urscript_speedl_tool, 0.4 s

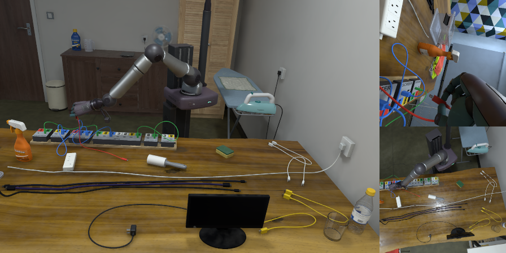R -601 694 1495, -66 50 56, -66 -4 -75, 0, tips 18 35 106, 19 55 108, 7 45 63, -10 43 56, -22 42 51. Base. Camera 1647, 3 43 90, 100 -7 0

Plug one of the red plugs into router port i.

speedl(in_tool([0.102, -0.011, 0.195, 0.07, -0.01, -0.05]), a=5)
rq_move(254)
set_thumb([0.000, 0.000, 0.000])
set_index([0.000, 0.000, 0.000])
set_middle([0.000, 0.000, 0.000])
set_ring([0.000, 0.000, 0.000])
set_little([0.000, 0.000, 0.000])
set_base([0.000, 0.000, 0.000])
